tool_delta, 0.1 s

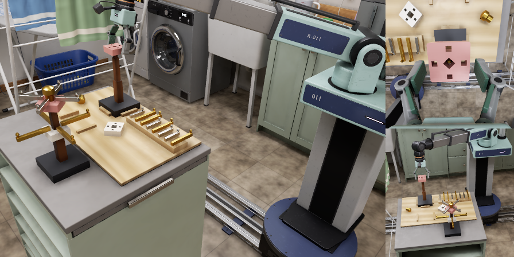R -240 398 1128, -19 96 -19, -69 1 72, 76. Base. Camera 635, 2 53 85, 100 -4 0

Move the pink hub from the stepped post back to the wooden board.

R510500495499520500500
